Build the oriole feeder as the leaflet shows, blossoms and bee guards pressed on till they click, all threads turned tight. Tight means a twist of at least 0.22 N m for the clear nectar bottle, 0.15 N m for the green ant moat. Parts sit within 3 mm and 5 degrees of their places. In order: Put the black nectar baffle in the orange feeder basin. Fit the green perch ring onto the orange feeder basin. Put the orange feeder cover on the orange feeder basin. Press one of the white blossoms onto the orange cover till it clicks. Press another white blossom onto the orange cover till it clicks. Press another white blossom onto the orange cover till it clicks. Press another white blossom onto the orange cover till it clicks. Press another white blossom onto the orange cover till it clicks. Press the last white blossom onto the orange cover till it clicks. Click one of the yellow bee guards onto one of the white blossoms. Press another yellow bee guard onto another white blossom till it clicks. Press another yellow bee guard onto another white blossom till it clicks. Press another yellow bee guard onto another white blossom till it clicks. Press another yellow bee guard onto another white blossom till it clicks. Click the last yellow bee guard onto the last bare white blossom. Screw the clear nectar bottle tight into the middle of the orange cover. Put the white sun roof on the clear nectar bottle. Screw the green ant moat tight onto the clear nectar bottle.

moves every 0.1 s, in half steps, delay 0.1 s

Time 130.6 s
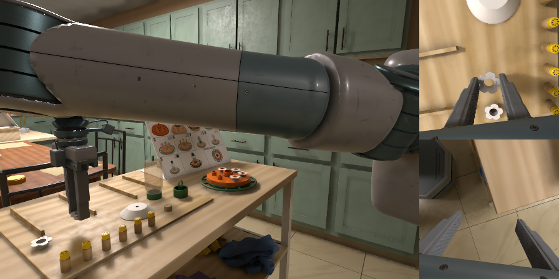C509 R606543521479597490455500589097e698491497 L420573395500600500577500436036e451494316

L606438565500512500500
L613442572499512499500e499460557
L616446578499512499500e501454566
L615454582500512497500e503454579
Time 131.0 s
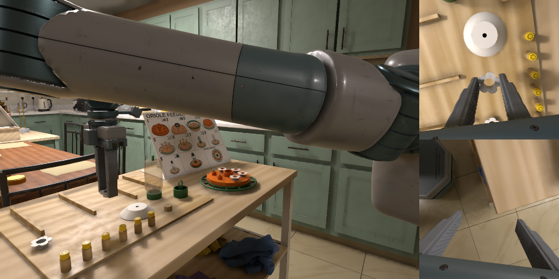C509 R606543521479597490455500589097e698491497 L436564405499600500573501431036e451489321

L611464586501514499500
L610476594501514499500
L607484599501514499500
L606492604500512500500e516468621
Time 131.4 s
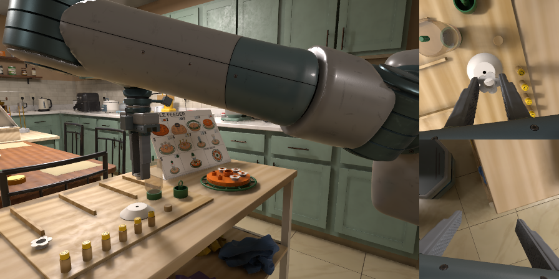C509 R606543521479597490455500589097e698492497 L454557419500600500567500426036e451482334

L604496605500512500500e522470624
L603498607501514499500e528474629
L602502608501514499500
L598506610501514499500
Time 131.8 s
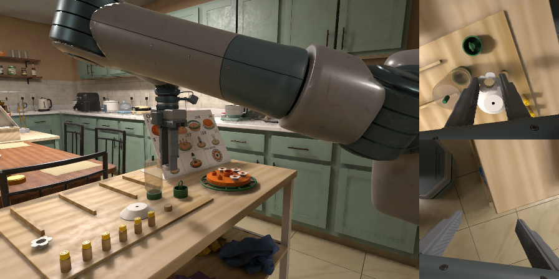C509 R606543521479597490455500589097e698491497 L471556436500600499562500421036e454476354

L595512612503512500500
L586520616503512500500
L581528619503512500500e554512630
L575534619501514499500
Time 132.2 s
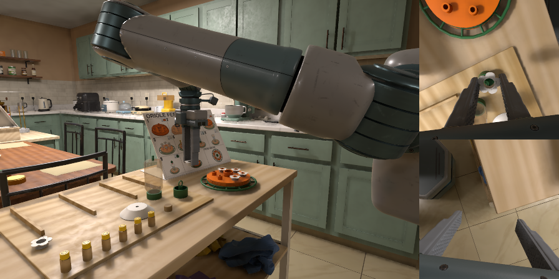C509 R606543521479597490455500589097e698491497 L486558454500600499556500417036e461476374

L571540620500514500500
L565542612501512501500
L558544603501512501500
L547538582503510500500
